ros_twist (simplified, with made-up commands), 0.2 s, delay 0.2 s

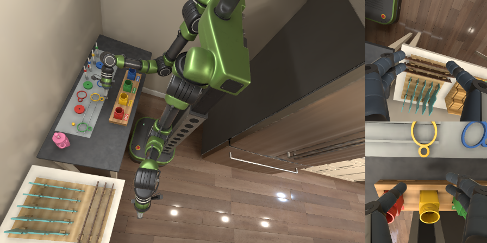R 452 24 967, -1 -2 -100, 13 -99 2, 67, tips 0 -43 145, 12 41 147, -12 42 147. L 117 632 1122, 0 0 -100, -22 97 0, 70, tips 0 44 146, 12 -43 147, -12 -43 147. Base. Camera 213 655 2012, -24 -46 -85, -94 -13 33

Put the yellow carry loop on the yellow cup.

right_twist: {linear: {x: 0.096, y: 0.010, z: -0.117}, angular: {x: 0.02, y: -0.01, z: -0.08}}
right_gripper: {position: 0.068}
right_thumb: {thumb_x: 0.000, thumb_y: 0.000, thumb_z: 0.000}
right_index: {index_x: 0.000, index_y: 0.000, index_z: 0.000}
right_middle: {middle_x: 0.000, middle_y: 0.000, middle_z: 0.000}
left_twist: {linear: {x: -0.002, y: -0.001, z: 0.001}, angular: {x: 0.00, y: 0.00, z: 0.00}}
left_gripper: {position: 0.070}
left_thumb: {thumb_x: 0.000, thumb_y: 0.000, thumb_z: 0.000}
left_index: {index_x: 0.000, index_y: 0.000, index_z: 0.000}
left_middle: {middle_x: 0.000, middle_y: 0.000, middle_z: 0.000}
cmd_vel: {linear: {x: 0.000, y: 0.000}, angular: {z: 0.00}}
